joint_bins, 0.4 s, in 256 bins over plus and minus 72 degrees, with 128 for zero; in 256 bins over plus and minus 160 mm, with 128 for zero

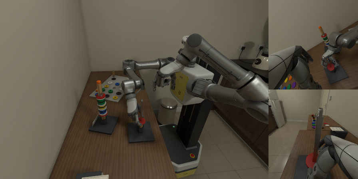R joints 90 22 -71 99 94 -46 40, 493 252 113, -45 20 -87, 44 90 -2, 36, tips 13 15 127, 16 86 127, 7 47 73, -11 45 65. L joints 114 101 -64 120 -74 91 -132, 403 294 362, 0 -3 -100, -100 0 0, 54, tips 10 -1 134, 16 -97 136, 7 -47 80, -10 -43 71. Torso joints 563. Base. Camera 690 834 710, -21 -83 -52, -97 23 2

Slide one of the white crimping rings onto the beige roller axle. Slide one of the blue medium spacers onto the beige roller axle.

127 132 133 123 137 122 117 87 128 128 128 128 128 128 128 128 130 129 127 131 132 110 120 141 122 117 162 89 130 120 122 128 134 122 128 128 128 128 128 128 128 128 128 128
